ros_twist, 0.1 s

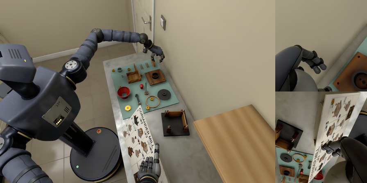R 623 8 375, -24 94 -24, 1 -25 -97, 96, tips 15 -12 123, 21 106 124, 4 106 125, -13 107 122, -28 104 102. L 375 718 160, 1 0 -100, -94 -35 -1, 34, tips 15 -22 125, 23 -71 125, 6 -71 125, -10 -40 66, -21 -39 60. Base. Camera 660 -136 1019, -29 50 -82, 91 41 -7

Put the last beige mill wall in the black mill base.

right_twist: {linear: {x: 0.000, y: 0.000, z: 0.000}, angular: {x: 0.00, y: 0.00, z: 0.00}}
right_gripper: {position: 0.096}
right_thumb: {thumb_x: 0.000, thumb_y: 0.000, thumb_z: 0.000}
right_index: {index_x: 0.000, index_y: 0.000, index_z: 0.000}
right_middle: {middle_x: 0.000, middle_y: 0.000, middle_z: 0.000}
right_ring: {ring_x: 0.000, ring_y: 0.000, ring_z: 0.000}
right_little: {little_x: 0.000, little_y: 0.000, little_z: 0.000}
left_twist: {linear: {x: -0.155, y: 0.212, z: -0.090}, angular: {x: -0.02, y: 0.01, z: 0.86}}
left_gripper: {position: 0.034}
left_thumb: {thumb_x: 0.000, thumb_y: 0.000, thumb_z: 0.000}
left_index: {index_x: 0.000, index_y: 0.000, index_z: 0.000}
left_middle: {middle_x: 0.000, middle_y: 0.000, middle_z: 0.000}
left_ring: {ring_x: 0.000, ring_y: 0.000, ring_z: 0.000}
left_little: {little_x: 0.000, little_y: 0.000, little_z: 0.000}
cmd_vel: {linear: {x: 0.000, y: 0.000}, angular: {z: 0.00}}
